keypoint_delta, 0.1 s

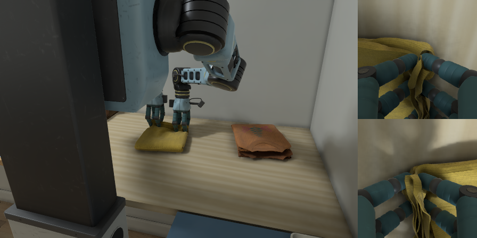R 2 447 978, -4 98 -17, -23 -17 -96, 1, tips 18 -12 128, 19 6 126, -19 9 127, -19 -8 127. L -105 425 993, -4 99 -15, 23 15 96, 0, tips 19 10 128, 19 -7 127, -19 -9 128, -19 8 128. Base. Camera 465, -1 38 93, 100 2 0

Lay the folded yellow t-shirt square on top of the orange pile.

R500501500498499487500500496t500501501i500501502m500498500r500502501 L500500500499499495501501504t499477487i500531478m500533476r500467475 B500500500
